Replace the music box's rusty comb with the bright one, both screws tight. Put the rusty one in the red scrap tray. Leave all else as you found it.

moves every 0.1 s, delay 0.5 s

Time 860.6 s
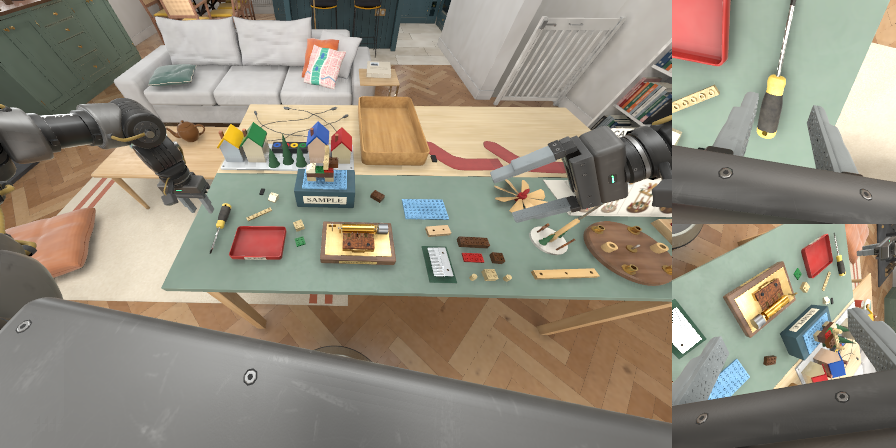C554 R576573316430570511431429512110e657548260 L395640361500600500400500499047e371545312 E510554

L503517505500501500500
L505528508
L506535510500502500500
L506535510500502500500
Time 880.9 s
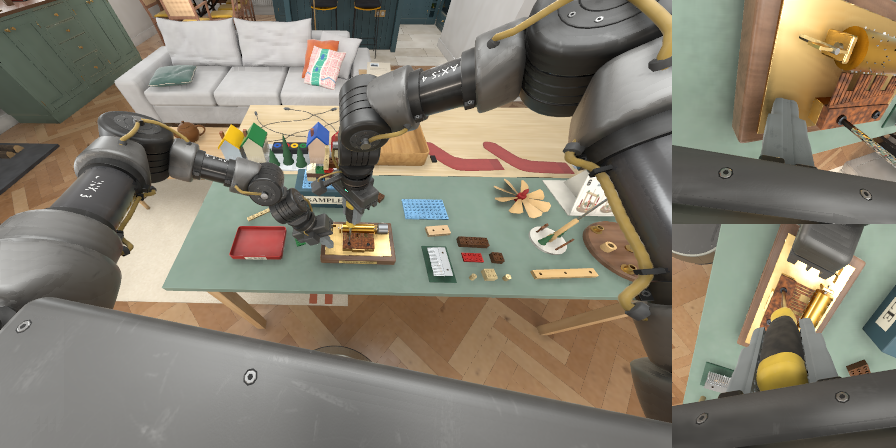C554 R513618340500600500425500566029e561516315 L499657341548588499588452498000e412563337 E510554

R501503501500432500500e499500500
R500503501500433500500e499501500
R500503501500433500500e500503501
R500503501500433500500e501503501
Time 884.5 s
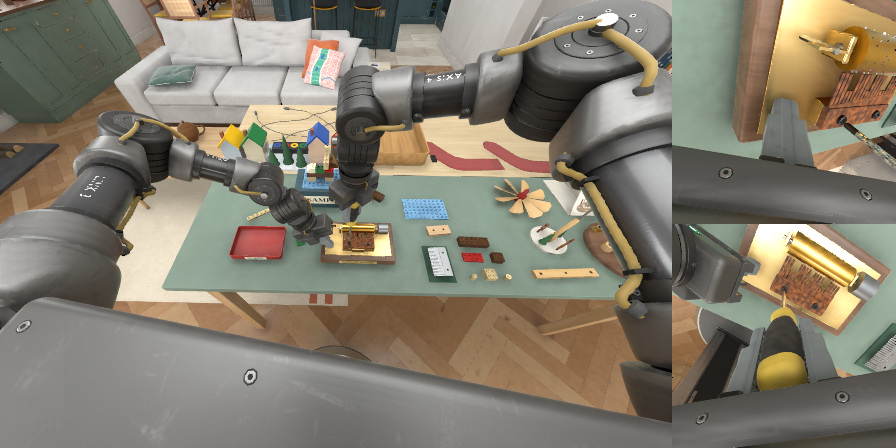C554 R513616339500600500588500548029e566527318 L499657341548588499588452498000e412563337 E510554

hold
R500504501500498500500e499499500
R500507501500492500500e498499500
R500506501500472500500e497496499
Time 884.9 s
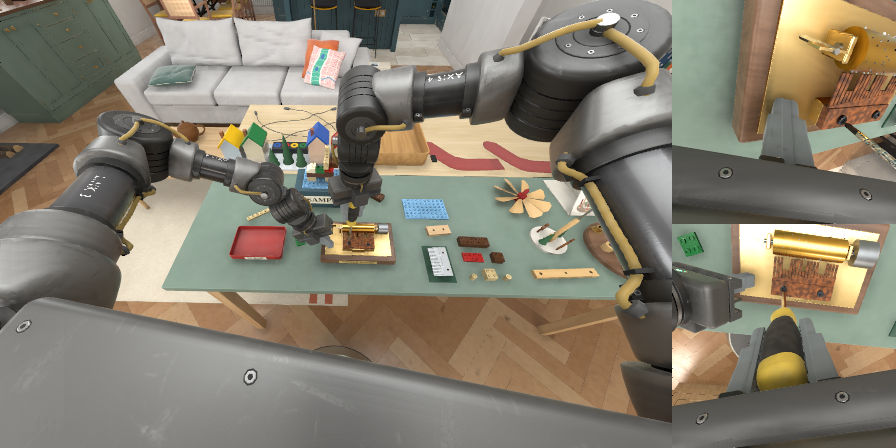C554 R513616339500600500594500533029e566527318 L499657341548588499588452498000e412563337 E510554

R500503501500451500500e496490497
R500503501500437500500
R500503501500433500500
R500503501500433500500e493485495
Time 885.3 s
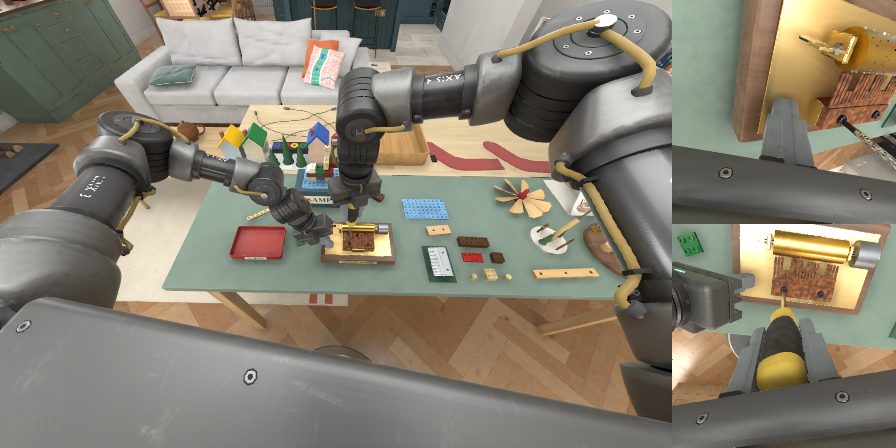C554 R513618340500600500592499539029e566527318 L499657341548588499588452498000e412563337 E510554

R500503501500432500500
R500503501500432500500
R500503501500432500500e489484493
R500503501500433500500e492490495
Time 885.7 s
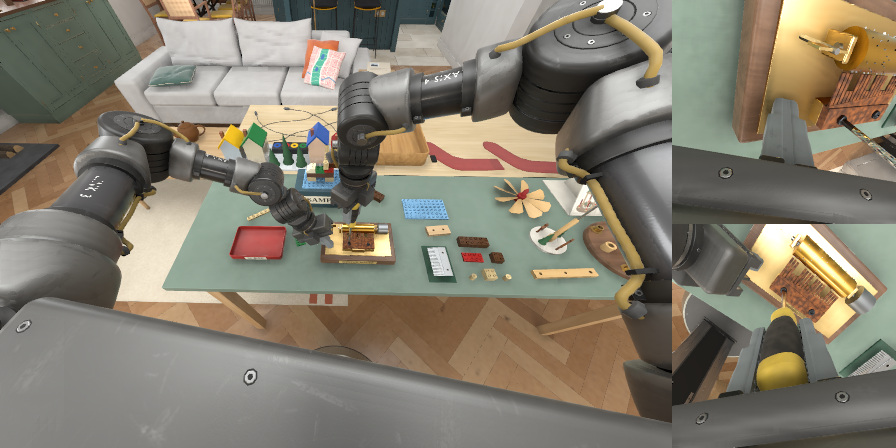C554 R513618340500600500546500589029e564522317 L499657341548588499588452498000e412563337 E510554

R500503501500433500500
R500503501500432500500e499501500
R500503501500432500500e500501501
R500503501500433500500e501502501
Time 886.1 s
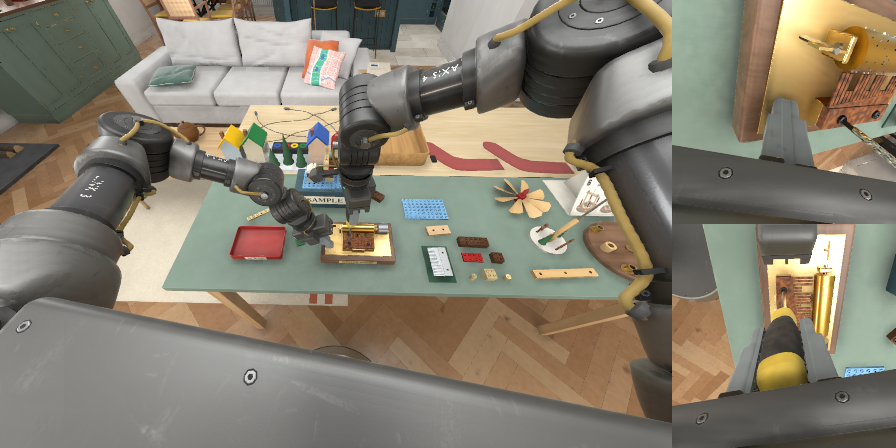C554 R513618340500600500450500587029e561516315 L499657341548588499588452498000e412563337 E510554

R501503501500433500500e501504502
R501503501500433500500
R501503501500432500500e500502501
R501503501500433500500e501503501
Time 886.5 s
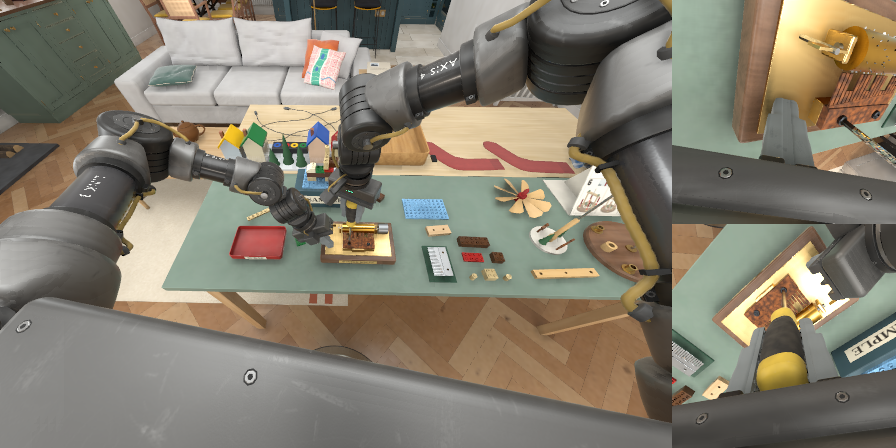C554 R513617340500600500404500527029e560514314 L499657341548588499588452498000e412563337 E510554

R500503501500432500500
R501503501500433500500e500502501
R500503501500432500500e501503502
R500503501500432500500
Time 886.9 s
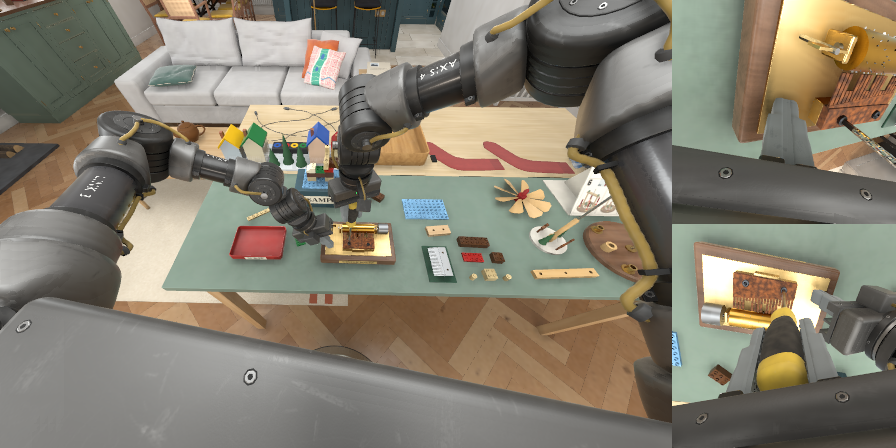C554 R513617340500600500418500443029e560514314 L499657341548588499588452498000e412563337 E510554

R500503502500437500500e500502501
R500500501500458500500
R500497501500484500500
R501496501500520501500
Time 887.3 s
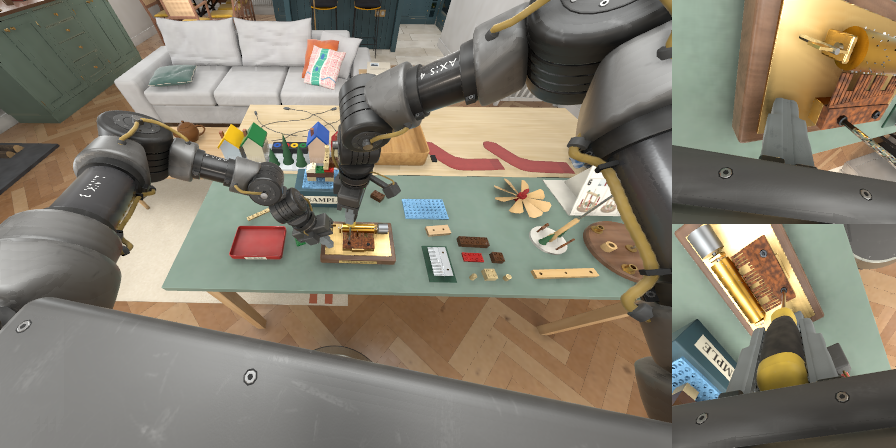C554 R513617340500600500493500400029e560514314 L499657341548588499588452498000e412563337 E510554

R501497501500547501500
R501500501500563500500
R500500501500566500500
R500501501500567500500
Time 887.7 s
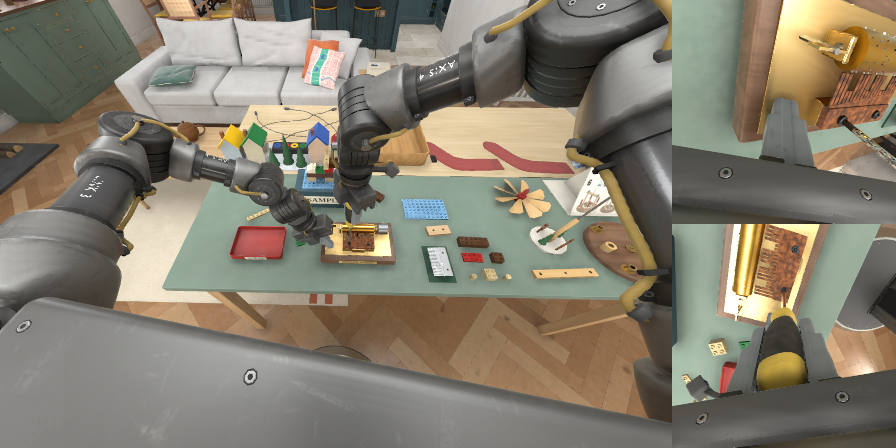C554 R513617339501600500549500413029e559514314 L499657341548588499588452498000e412563337 E510554

R500500501500567500500
R500501501499567500500e504510503
R500500501499567500500
R501500501500567500500
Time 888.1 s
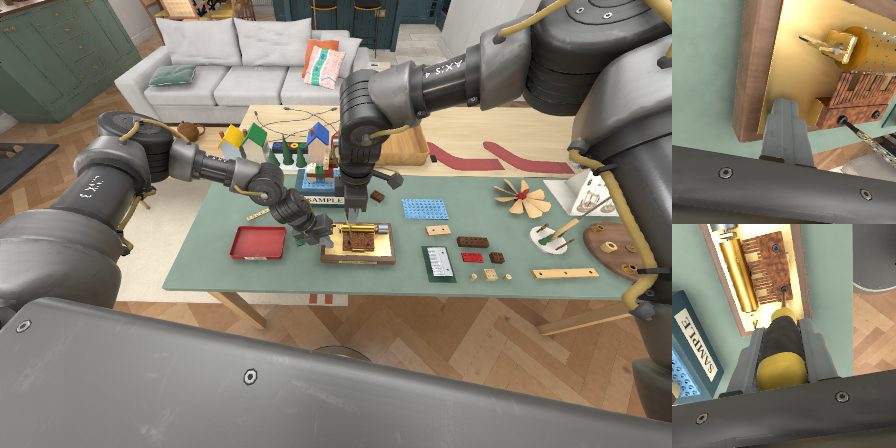C554 R513616339500600500468500405029e563519316 L499657341548588499588452498000e412563337 E510554

R500500500500568500500e503507502
R501501500500568500500
R500501501500568500500e499500500
R500501501500567500500e499500500
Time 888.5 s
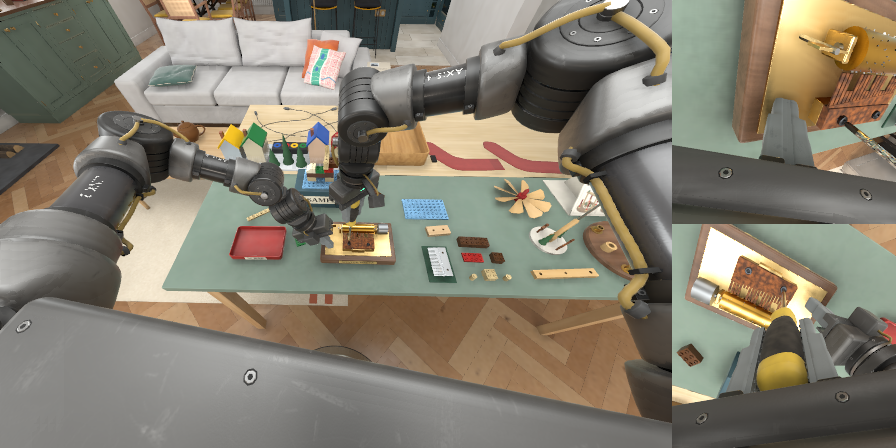C554 R513616340500600500411500454029e565523317 L499657341548588499588452498000e412563337 E510554

R500500501499567500500e497496499
R500500500499567500500e500501500
R500500501500567500500e499500500
R500500501500567500500e499499500
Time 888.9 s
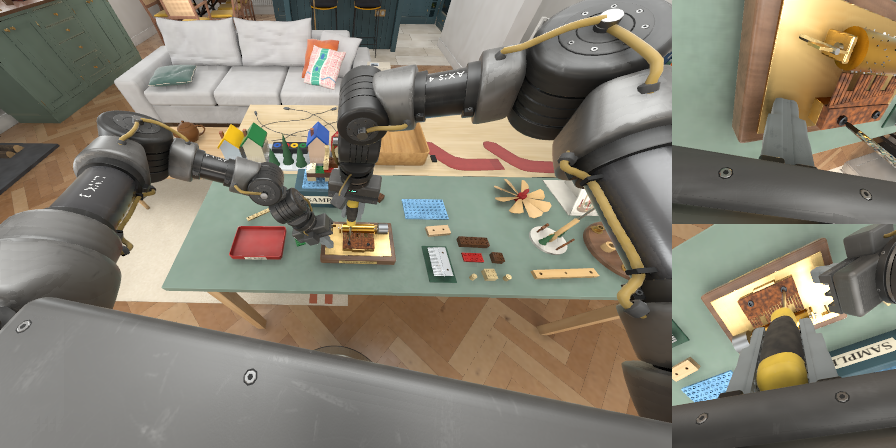C554 R513616339500600500409500541029e567526318 L499657341548588499588452498000e412563337 E510554

R501500501500568500500e499499500
R501500501500567500500e500500500
R501501501500568500500e500501500
R500501501500567501500
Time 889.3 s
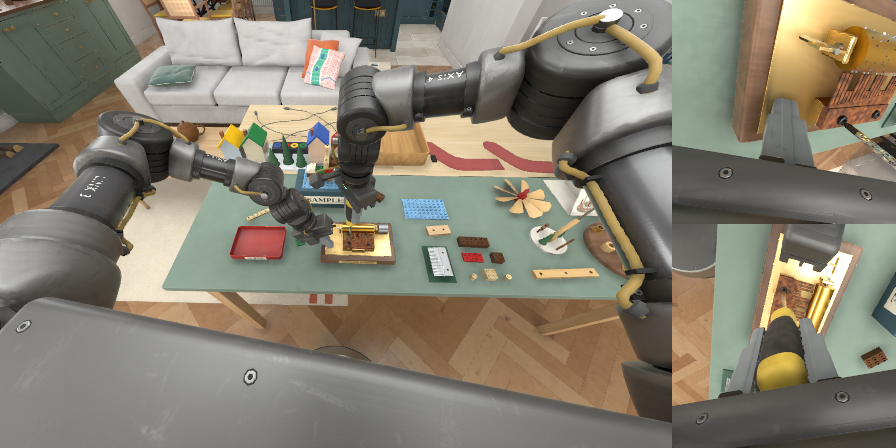C554 R513616339500600500474500597029e566526318 L499657341548588499588452498000e412563337 E510554

R500500501500563501500e502507502
R500500501499542500500
hold
R500501501500504500500e499497499
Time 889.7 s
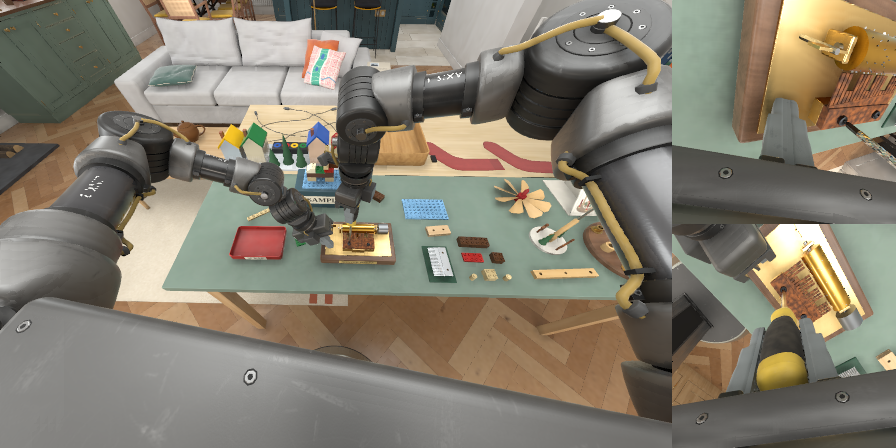C554 R513616339500600501559499580029e566526318 L499657341548588499588452498000e412563337 E510554

Re500496499
hold
hold
R500503500500498500500
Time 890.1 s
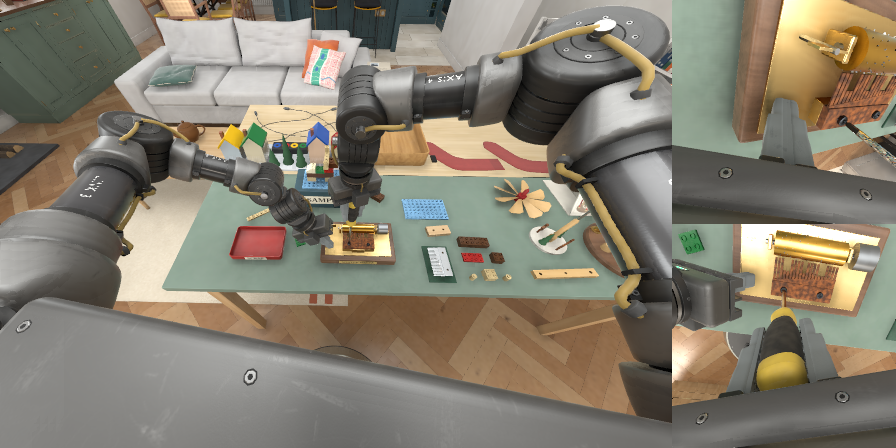C554 R513616340500600500595500533029e566528319 L499657341548588499588452498000e412563337 E510554

R500506500500492500500
R500506500500471500500
R500503501499450500500
R500503501499437500500e494487496
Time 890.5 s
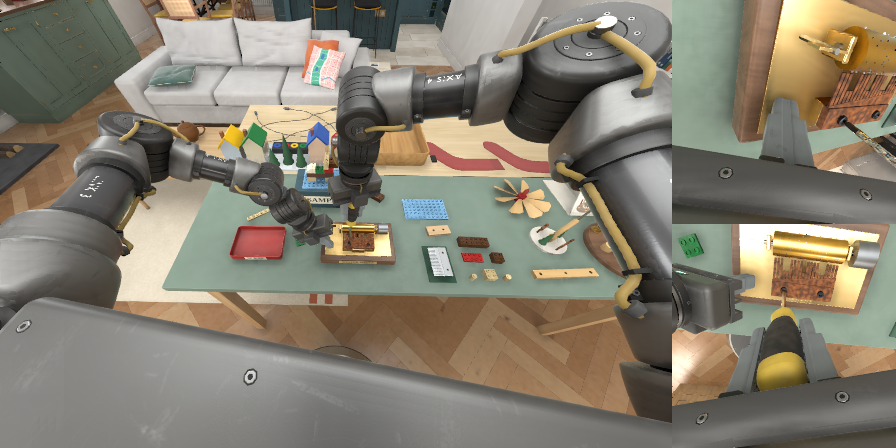C554 R513616340500600500595500532029e566527318 L499657341548588499588452498000e412563337 E510554

R500503501500433500500
R500503501500433500500
R500503501500433500500e492485495
R500503501500432500500
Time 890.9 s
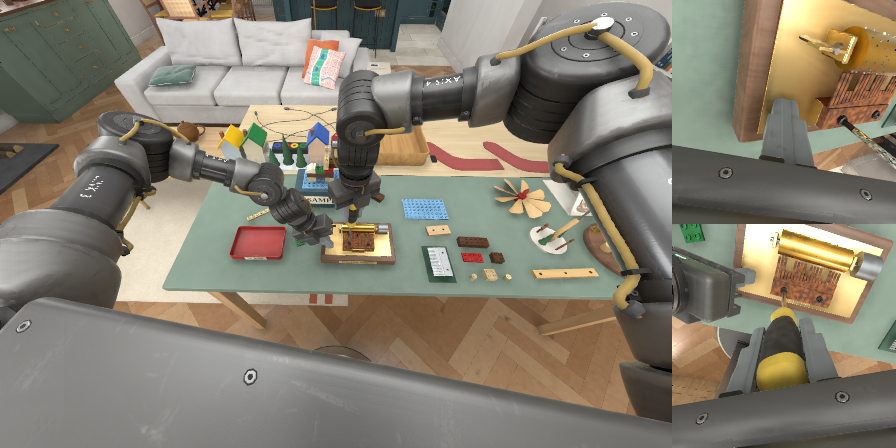C554 R513618340500600500579500561029e566526318 L499657341548588499588452498000e412563337 E510554

R500503500500432500500
R500503500500432500500e489485493
R500503501500433500500e492489495
R500503501500433500500e495496498
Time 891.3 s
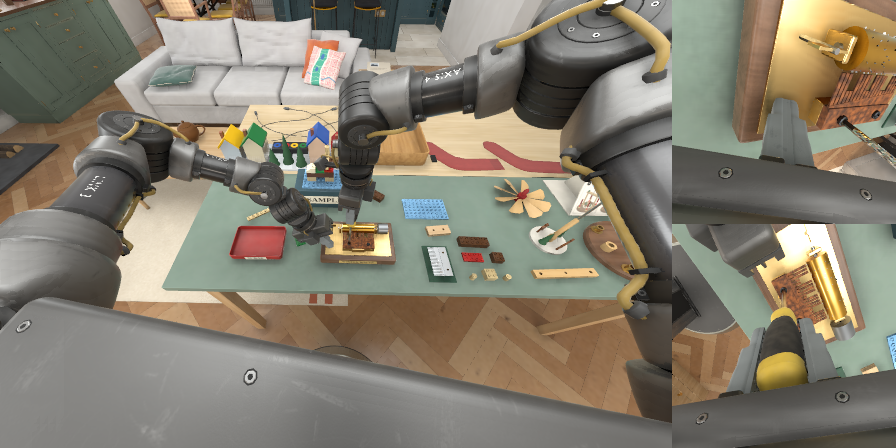C554 R513617340500600500503500600029e563520316 L499657341548588499588452498000e412563337 E510554

R500503501500433500500e500501501
R500503501500433500500e500500500
R501503501500433500500e500500500
R501503501500432500500e501501500
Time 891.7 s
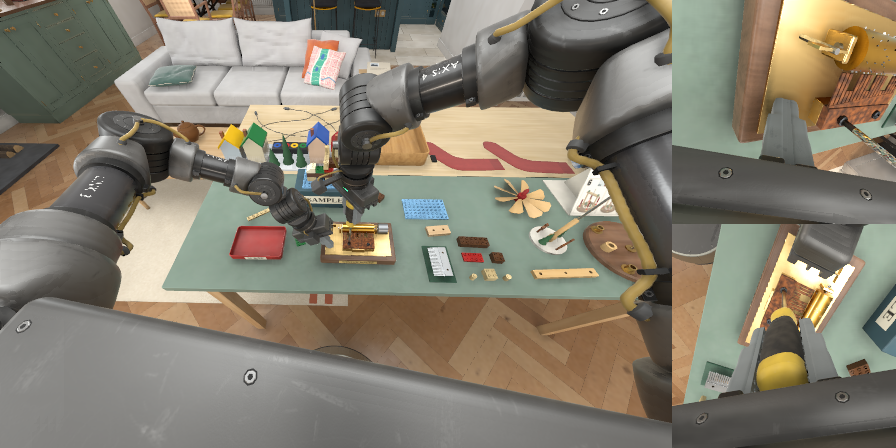C554 R513617340500600500424500565029e560514314 L499657341548588499588452498000e412563337 E510554

R500503501500433500500e501502501
R500503501500433500500e500502501
R500503501500433500500e500502501
R500503501500433500500e500501500
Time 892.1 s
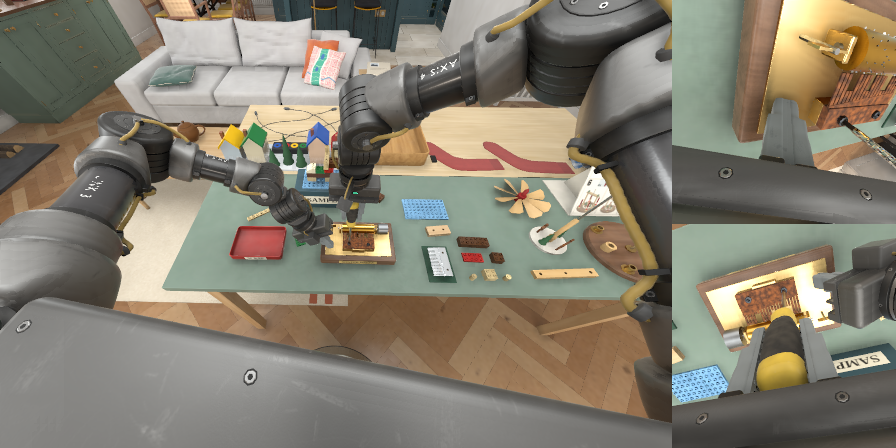C554 R513617340500600500401500483029e560514314 L499657341548588499588452498000e412563337 E510554

R500503501500432500500e501502501
R500503501500433500500e500500500
R500502501500436500500e500500500
R500499501500457500500
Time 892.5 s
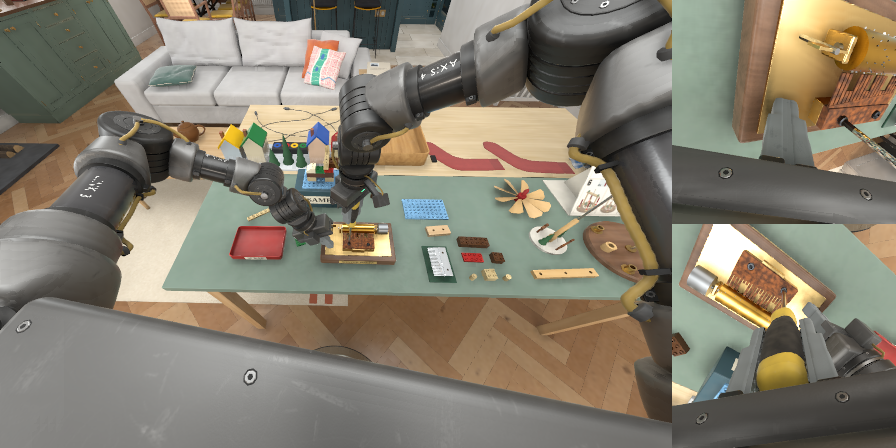C554 R513617340500600500450500413029e560514314 L499657341548588499588452498000e412563337 E510554

R500496502500485500500
R501495502499520500500
R501497501500547500500
R501500500500563500500
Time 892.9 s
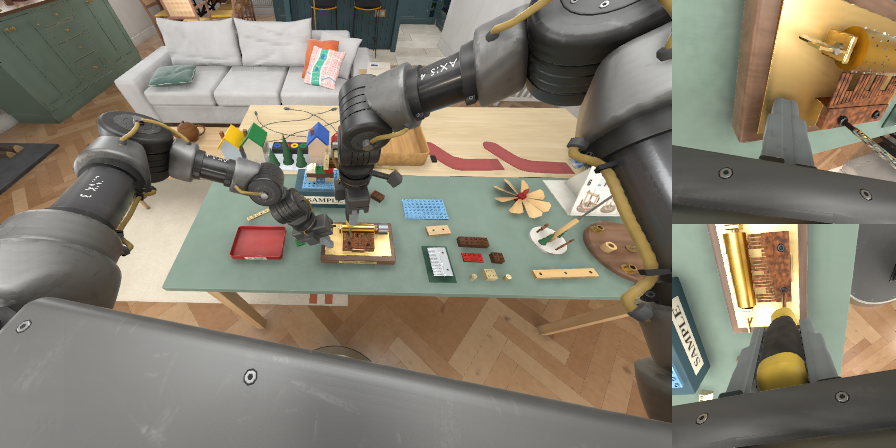C554 R513617339500600500535500406029e559514314 L499657341548588499588452498000e412563337 E510554

R500501501500567500500
R500501501500566501500
R500500501500567500500
R500500500500567500500e505511504
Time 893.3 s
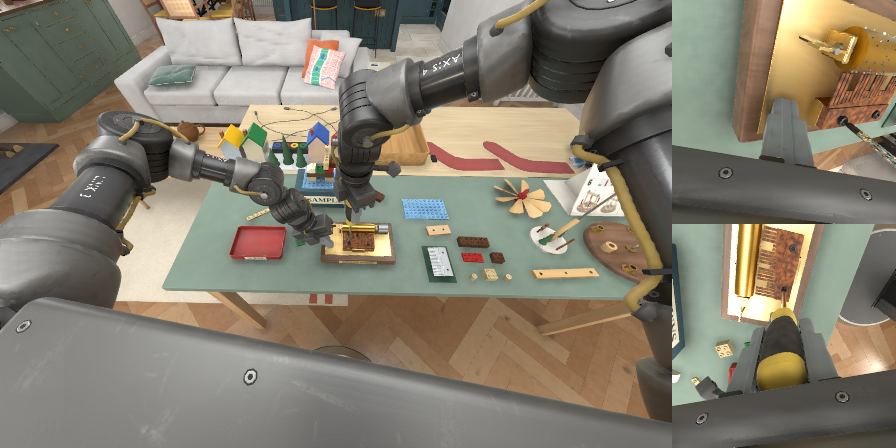C554 R513616340500600500523500403029e561514314 L499657341548588499587452498000e412563337 E510554

R500500501500568500500
R500501501500566500500e504510503
R500501501500567500500e503511503
R501501501500567500500e501504501
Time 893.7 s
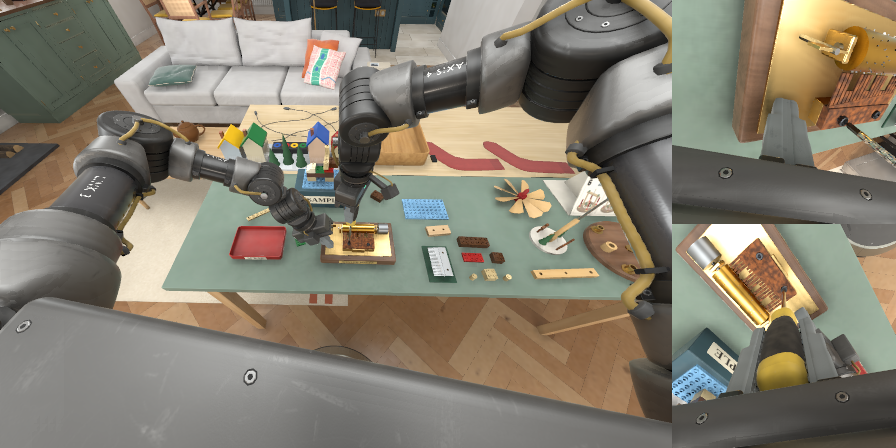C554 R513616339500600500440500420029e565521317 L499657341548588499588452498000e412563337 E510554

R500500501500567500500e500501500
R500500501499567500500e499500500
R500500500499567500500e499497499
R500500501500568500500e500499500
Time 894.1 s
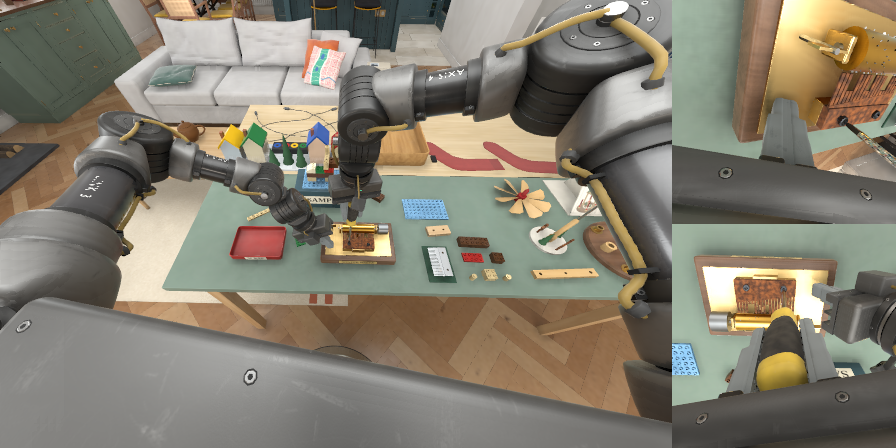C554 R513616339500600500400500498029e566525318 L499657341548588499588452498000e412563337 E510554

R501501501500567500500e500500500
R500500501500567500500e501501500
R501501501500568500500e500500500
R500500501500567500500e500500500
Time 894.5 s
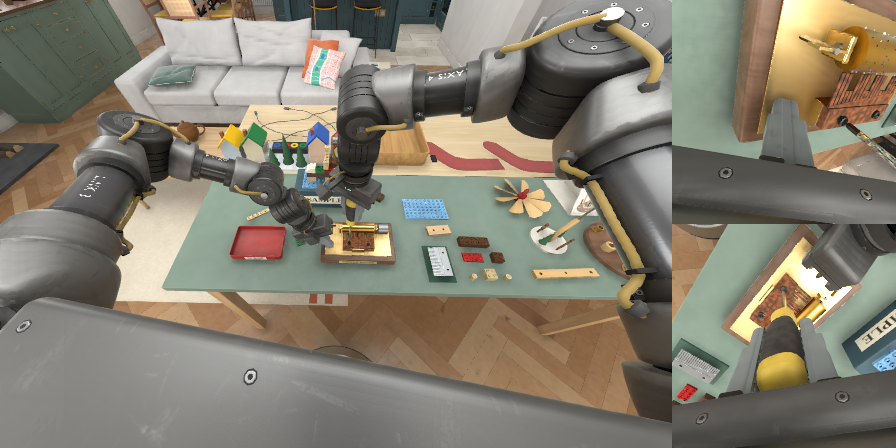C554 R513616339500600500444500583029e566525318 L499657341548588499588452498000e412563337 E510554

R500500501500567500500e500499500
R500500501500567500500e501501500
R500500501500563500500
R500501501500543501500
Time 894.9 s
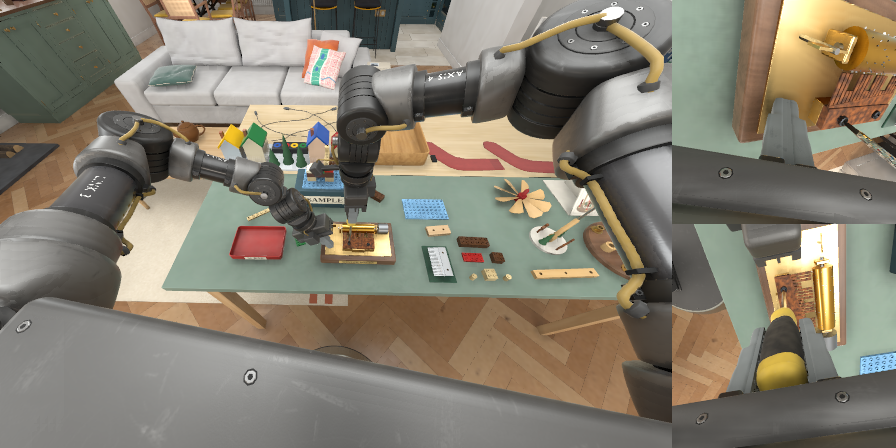C554 R513616339500600500519500598029e566525318 L499657341548588499588452498000e412563337 E510554

R501501501499520501500
R501500501
R500500501500500500500
hold
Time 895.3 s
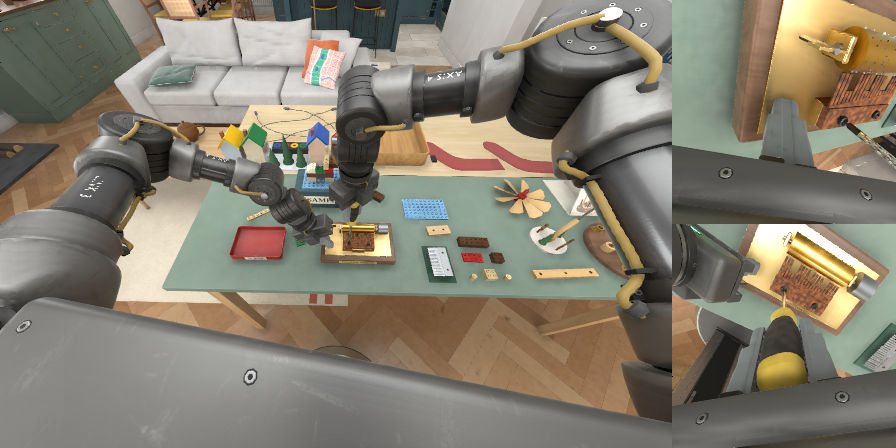C554 R513616340501600500588499548029e566526318 L499657341548588499588452498000e412563337 E510554

hold
R500504501500498500500
R500507501500492500500
R500507501500472500500
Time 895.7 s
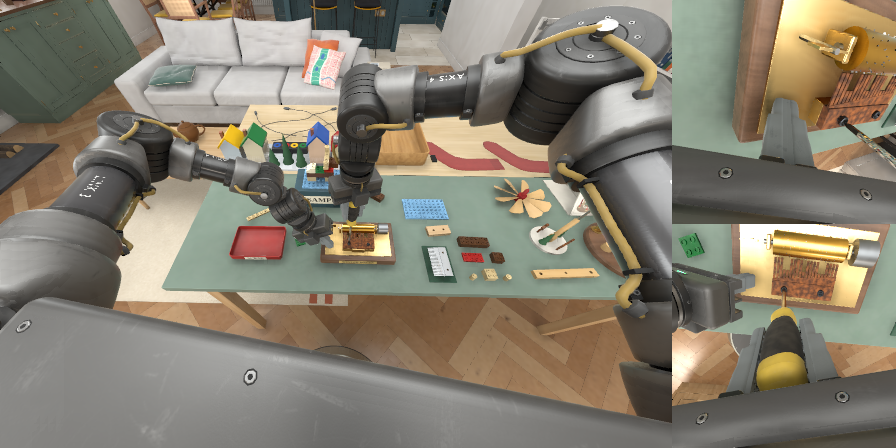C554 R513616340500600500595500532029e567528319 L499657341548588499588452498000e412563337 E510554

R500504501500450500500e495489497
R500503501500437500500e494485496
R500503501500434500500
R500503501500433500500e493485495
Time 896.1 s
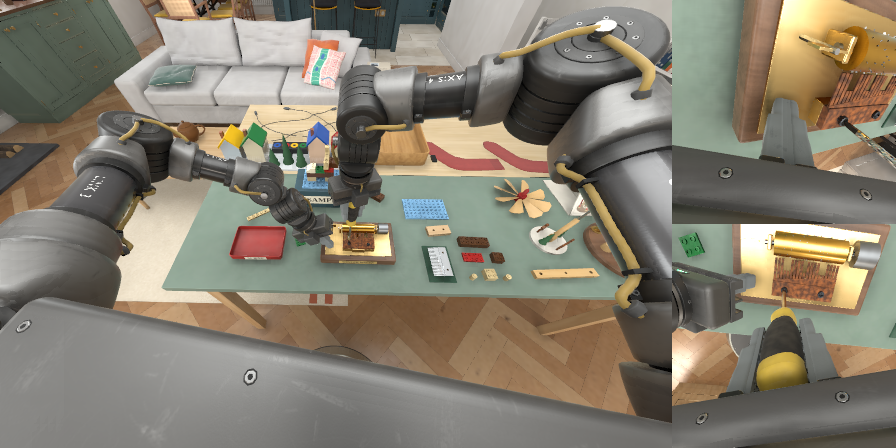C554 R513617340500600500592500539029e567528319 L499657341548588499588452498000e412563337 E510554

R500503501500432500500
R500503501500432500500
R500503501500432500500e491485494
R501503501500433500500
